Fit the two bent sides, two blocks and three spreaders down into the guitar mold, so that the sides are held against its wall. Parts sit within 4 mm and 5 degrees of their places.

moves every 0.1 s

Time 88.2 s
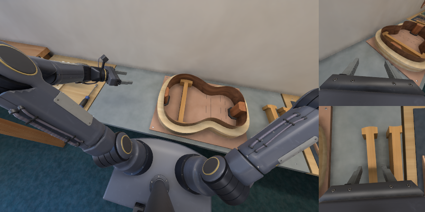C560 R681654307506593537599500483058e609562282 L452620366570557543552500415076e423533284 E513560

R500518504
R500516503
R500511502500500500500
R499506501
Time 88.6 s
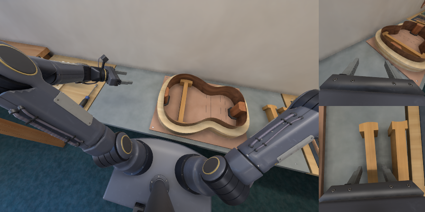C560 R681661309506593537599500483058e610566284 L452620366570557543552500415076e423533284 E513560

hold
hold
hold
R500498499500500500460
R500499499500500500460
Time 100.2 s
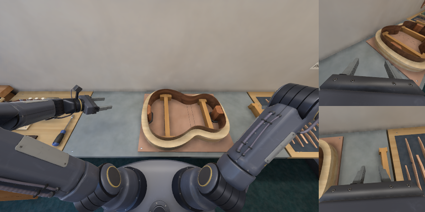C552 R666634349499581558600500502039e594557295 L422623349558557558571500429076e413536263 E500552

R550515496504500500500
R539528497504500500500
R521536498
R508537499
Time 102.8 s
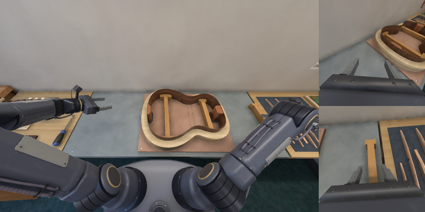C552 R679655349499579562600499502058e610578297 L422623349558557558571500429076e413536263 E500552

R499526508
R500524507e503519507
R499520506
R499514504
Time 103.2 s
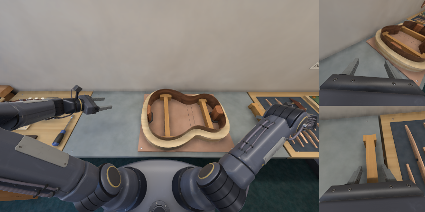C552 R679666353499579561600500502058e611585299 L422623349558557558571500429076e413536263 E500552

R499506501
hold
hold
R500498500
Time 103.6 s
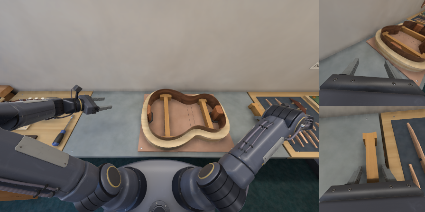C552 R679667353499579562600500502058e612586300 L422623349558557558571500429076e413536263 E500552

hold
hold
R499499498500500500460
R499499499500500500460
R499498499500500500460
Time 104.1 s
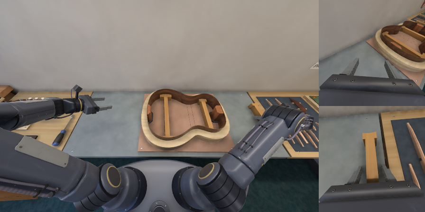C552 R679667353499579561600500502058e612586300 L422623349558557558571500429076e413536263 E500552

hold
R500499499500500500460
R500499499500500500464
hold
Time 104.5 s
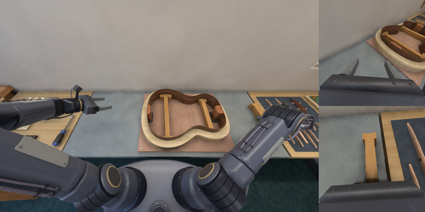C552 R679667353499579561600500502028e612586300 L422623349558557558571500429076e413536263 E500552

hold
R500496499
R500484499
R498470499
R493455499
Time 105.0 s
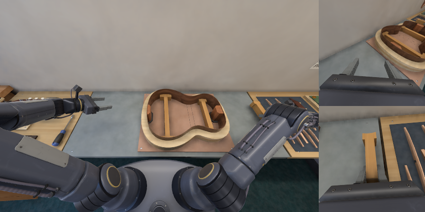C552 R679660353499579561600500502028e610583299 L422622349558557558571500429076e412536263 E500552

R484451500
R469457500
R455467500e464453500
R447477500499500500500
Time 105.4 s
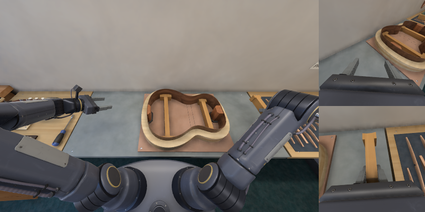C552 R665644353499579561600499502028e600566298 L422623349558557558571500429076e413536263 E500552

R445484500
R444488500
R442489500
R444491500499500500500
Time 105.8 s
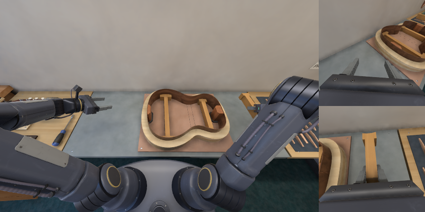C552 R643640354500579561600499502028e586550293 L422623349558557558571500429076e413536263 E500552

R444491500
R443491500499500500500
R444491500e474478478
R443491501499500501500e476481478
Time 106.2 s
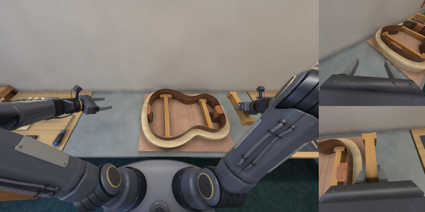C552 R620637354500580560600499501028e575539283 L422623349558557558571500429076e413536263 E500552

R443491501499500501500
R445491500499500500500
R443491500499500500500
R444492500
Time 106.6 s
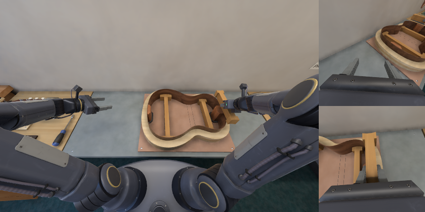C552 R597634354500581558600499500028e567533273 L422623349558557558571500429076e413536263 E500552

R444492501
R443491501
R443491501499500500500
R442492500
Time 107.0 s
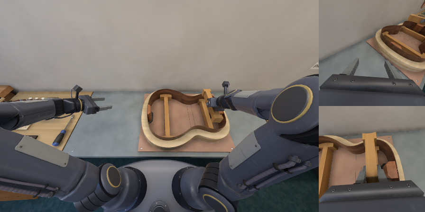C552 R574631355501582557600499500028e556529267 L422623349558557558571500429076e413536263 E500552

R445494500
R453498500
R465503500
R480510500499500501500
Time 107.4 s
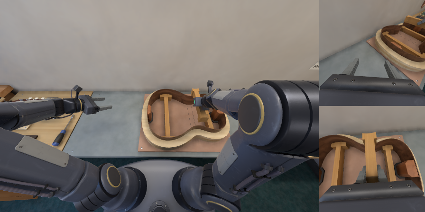C552 R558631355501582557600499500028e542529266 L422623349558557558571500429076e413536263 E500552

R492513499
hold
hold
R501499499
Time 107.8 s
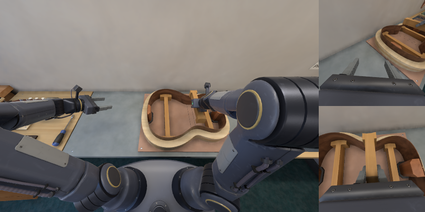C552 R556634355500583556600500500028e542530269 L422623349558557558571500429076e413536263 E500552

hold
hold
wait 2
R501499499
R501500499
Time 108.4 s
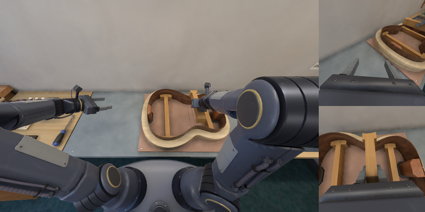C552 R556634355500583556600500500028e542530269 L422623349558557558571500429076e413536263 E500552

hold
hold
R501499498
hold
R501502499
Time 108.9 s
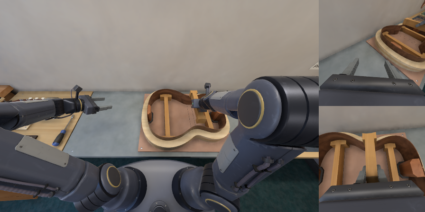C552 R556635355500582557600500500028e543530269 L422623349558557558571500429076e413536263 E500552

R501505499
R501509499
R501510498
R500508499
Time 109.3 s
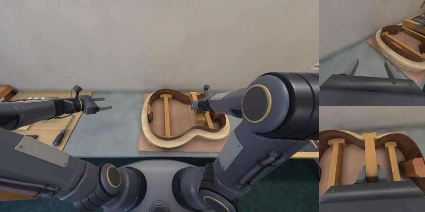C552 R556639355500583556600500500028e546530272 L422623349558557558571500429076e413536263 E500552

R500504501
R501501502
R501500502501500500500
R501502501502500500500
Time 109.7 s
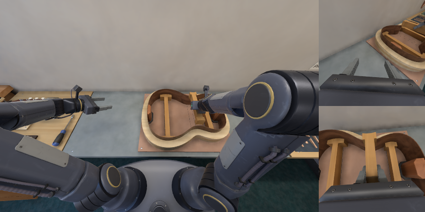C552 R556640356500582557600500500028e548531273 L422623349558557558571500429076e413536263 E500552

R500503499503500500500
R500504499503500501500
R500505499503500501500
R501506498503500500500
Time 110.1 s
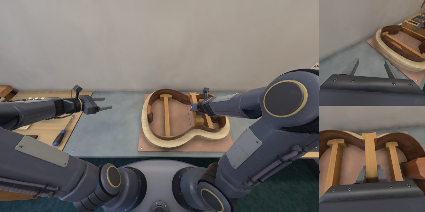C552 R556642356500580561600500500028e558531274 L422623349558557558571500429076e413536263 E500552

R501508498
R501506498501500500500
R500503498
hold
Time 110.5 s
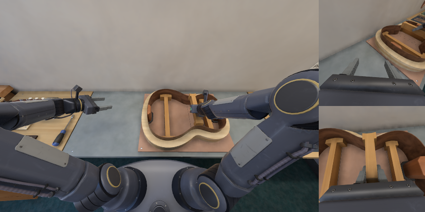C552 R556644355500579562600500500028e565533276 L422623349558557558571500429076e413536263 E500552

hold
R500509499
R500520499
R501530499
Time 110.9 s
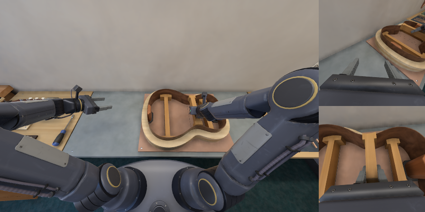C552 R556650356500579562600500500028e568535280 L422623349558557558571500429076e413536263 E500552

R500532499
R500531498
R499527498
R499519499
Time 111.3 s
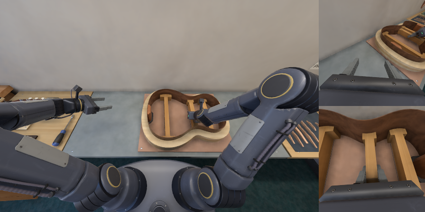C552 R556662355500579562600500500028e575543292 L422623349558557558571500429076e413536263 E500552

R500513499
hold
R501501498
hold
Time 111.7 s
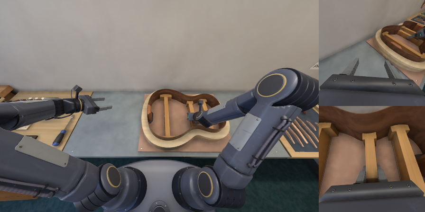C552 R556664355500579562600500500028e576546296 L422623349558557558571500429076e413536263 E500552

hold
R500500499500500500537
hold
hold
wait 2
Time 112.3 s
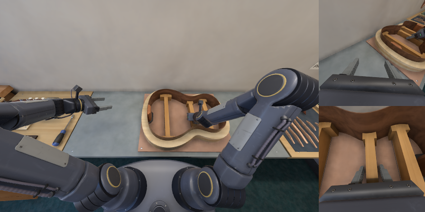C552 R556665355500579562600500500052e576546296 L422623349558557558571500429076e413536263 E500552

hold
hold
hold
R501497499
R500487499
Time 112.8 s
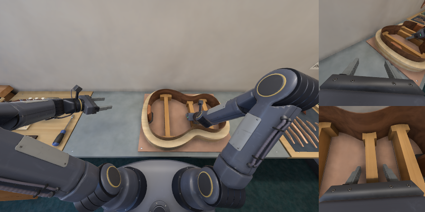C552 R556664355500579562600500500065e576546296 L422623349558557558571500429076e413536263 E500552

R499474498502500500500
R496459494505500500500
R493450491508500500500
R490445488510500500500
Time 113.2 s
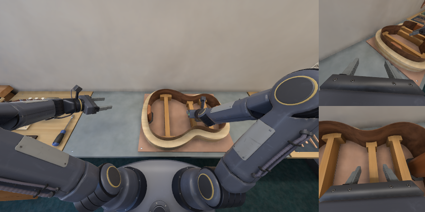C552 R554650353500575566600500500065e574537281 L422623349558557558571500429076e413536263 E500552

R489445487511500500500
R489444487512500500500
R489447488512500500500
R491454489510500500500
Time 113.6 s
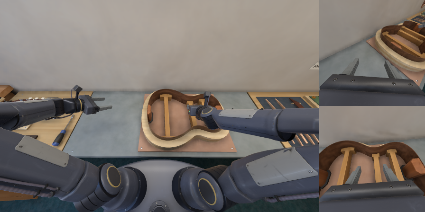C552 R550627349500563578600500500065e576532258 L422623349558557558571500429076e413536263 E500552

R493464491508500500500
R496479495
R499492498
R500498499
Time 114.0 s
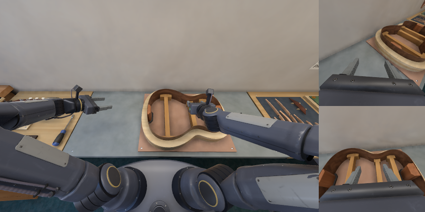C552 R548618346500558582600500500065e578533248 L422623349558557558571500429076e413536263 E500552

hold
hold
hold
hold
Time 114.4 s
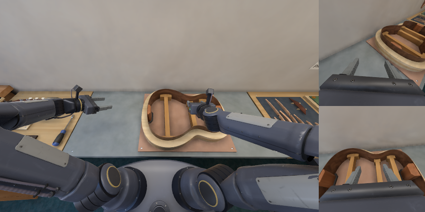C552 R548618346500558582600500500065e579533248 L422623349558557558571500429076e413536263 E500552

hold
hold
hold
hold
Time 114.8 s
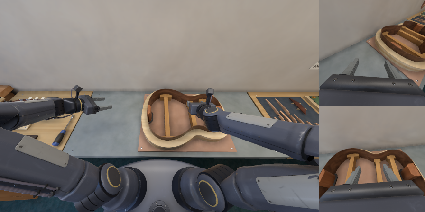C552 R548618346500558582600500500065e579533248 L422623349558557558571500429076e413536263 E500552

hold
hold
hold
hold
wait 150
done
